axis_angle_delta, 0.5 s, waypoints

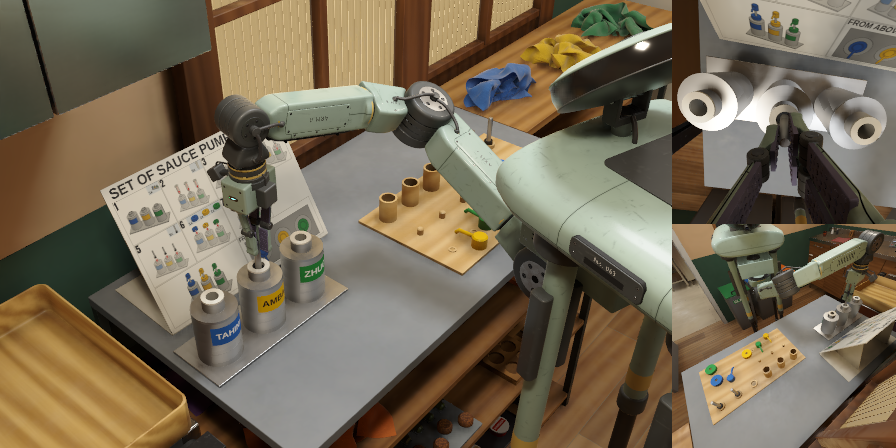R 535 424 190, 0 0 -100, 43 -90 0, 9. Base. Camera -486 831 1042, 70 -39 -60, -50 -86 -3

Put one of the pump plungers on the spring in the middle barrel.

position: 0.0 0.0 -0.2; gripper: 2.4
base: 0.0 0.0 0.0
